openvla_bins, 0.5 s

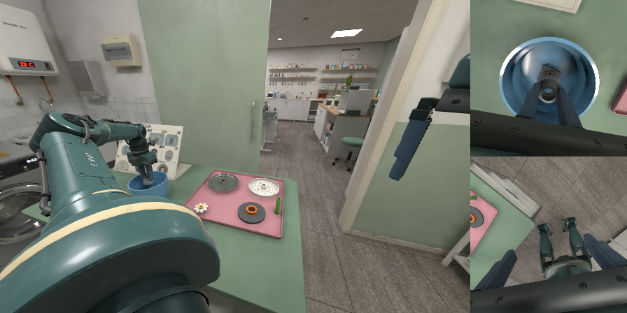R 241 36 152, 0 91 42, 59 34 -74, 110. L -390 92 698, -1 91 42, 95 14 -28, 28. Base. Head 54 24. Camera 473, 0 -91 -41

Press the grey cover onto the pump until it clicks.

128 128 128 128 128 128 255 127 154 137 144 130 124 44 128 128 128 128 128
